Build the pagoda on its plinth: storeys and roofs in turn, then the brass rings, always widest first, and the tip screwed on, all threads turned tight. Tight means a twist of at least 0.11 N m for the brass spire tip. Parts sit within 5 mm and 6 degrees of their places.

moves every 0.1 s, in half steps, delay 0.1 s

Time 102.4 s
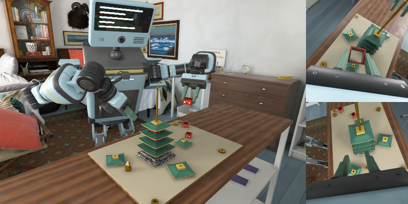C517 R483566420548575546569500427042e392550430 L534556451467574442413500550039e583530552

L423440469500520500500e480462432
L427440462500520500500e474462429
L430440457500520500500e467460425
L433442452499520502500
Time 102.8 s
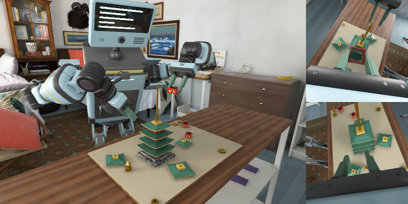C517 R483566420548575546569500427042e392550430 L520544445460575447421500561039e578522537

L438448447499520502500
L445460447500518500500
L463490460500510500500
L482518480500504500500
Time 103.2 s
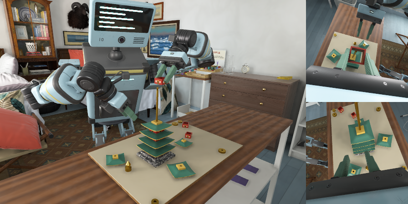C517 R483566420548575546569500427042e392550430 L507534434452575454430500572039e570517522

L497520494
hold
L500502500
hold
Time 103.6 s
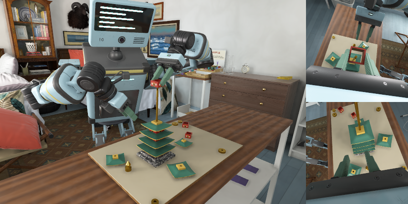C517 R483566420548575546569500427042e392550430 L506538432452575454431500572039e570519521

L500500500
hold
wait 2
L500526500
L500554500500502500500
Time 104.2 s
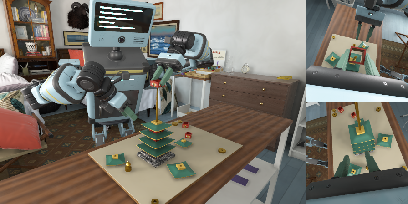C517 R483566420548575546569500427042e392550430 L506538432452575454431500572039e570519521

L500580500e515530506
L501594498499502502500e517536507
L501604498e513542501
L500602500
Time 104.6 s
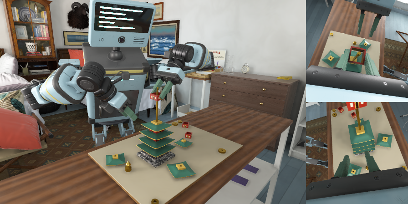C517 R483566420548575546569500427042e392550430 L506556432451574454432500573039e573527522

L500584500
L500560500
L500534500
hold
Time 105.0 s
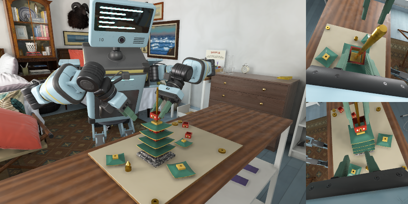C517 R483566420548575546569500427042e392550430 L506573432451574454432500573039e574534522

hold
hold
hold
L501506503
L501514503
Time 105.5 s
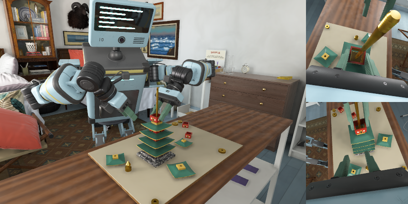C517 R483566420548575546569500427042e392550430 L506574432451574454432500573039e575534522

L499518502
L500516500
L500510500
hold
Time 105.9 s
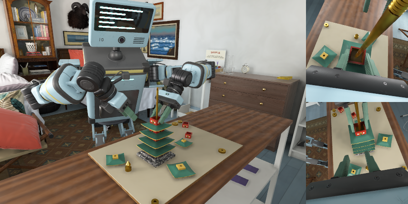C517 R483566420548575546569500427042e392550430 L506576432451574454432500573039e575535522

hold
L500502500500500500511
hold
hold
hold
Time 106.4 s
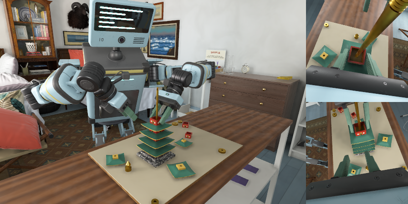C517 R483566420548575546569500427042e392550430 L506577432451574454432500573050e575535522

hold
hold
L513486513
L530470524
L539458532500502500500
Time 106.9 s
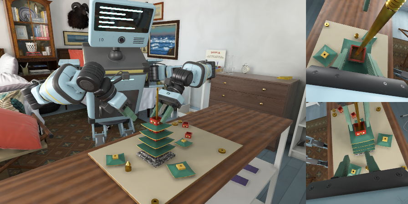C517 R483566420548575546569500427042e392550430 L509574435451574454432500573050e577535526

L545456526500504500493e514486539
L547468488500512500500
L544486445500522500492
L539508421502528501500
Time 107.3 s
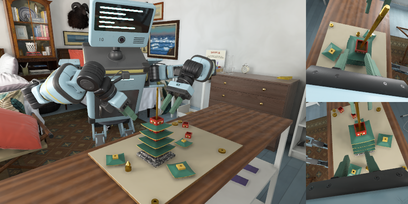C517 R483566420548575546569500427042e392550430 L519567433447574459439500579038e577534526

L536526415500526500500
L532546419498524499500
L529562427498522499500
L524576440500518500500
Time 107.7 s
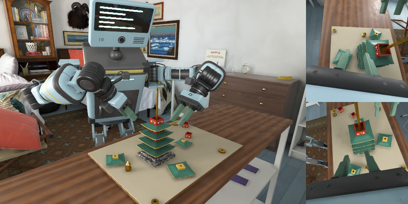C517 R483566420548575546569500427042e392550430 L526576416440574470455500589038e567542509

L519588451498514499500
L516592465499510497500
L512590475499506497500
L506576485
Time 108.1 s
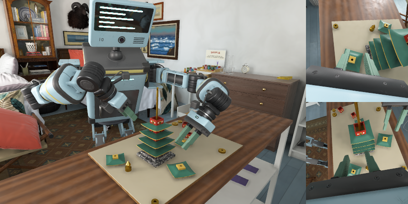C517 R483566420548575546569500427042e392550430 L529595408438574475463500593038e556552498

L503558495500502500500
L503530499
hold
hold
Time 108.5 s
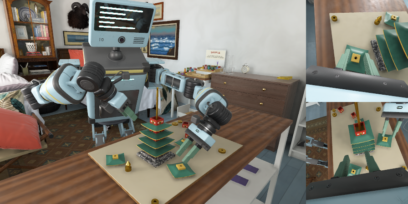C517 R483566420548575546569500427042e392550430 L529603407437574476464500593038e554556496

hold
hold
L497516501500504500500
L496530502500510500500
L496542502
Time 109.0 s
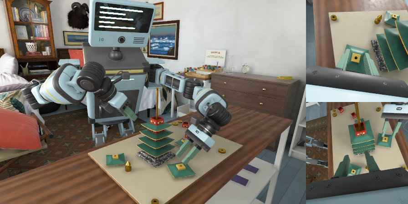C517 R483566420548575546569500427042e392550430 L529606407437574478467500594038e552558495

L497542501
L500528500
hold
hold
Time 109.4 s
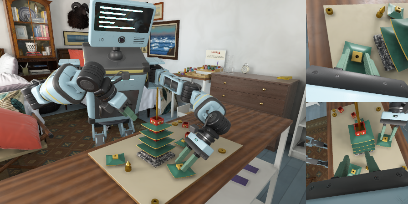C517 R483566420548575546569500427042e392550430 L529612407436574479468500595038e550561494

L499500502500502500493
hold
L500500500500500500493
hold
L500500500500500500493
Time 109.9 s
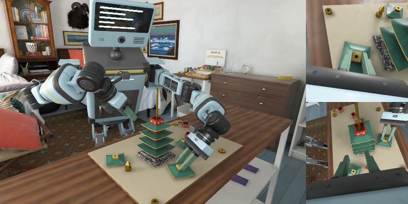C517 R483566420548575546569500427042e392550430 L529612407436574479468500595027e550561494

hold
L500500500500500500493
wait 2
L500474500
L500444500
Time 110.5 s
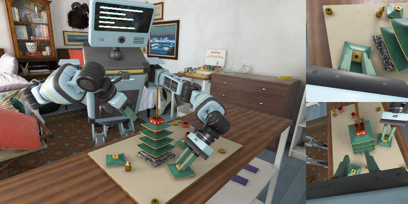C517 R483566420548575546569500427042e392550430 L529611407436574479468500595026e551560494

L499414502498498499500e526450511
L497398505
L493390508500498500500
L490392508502496501500
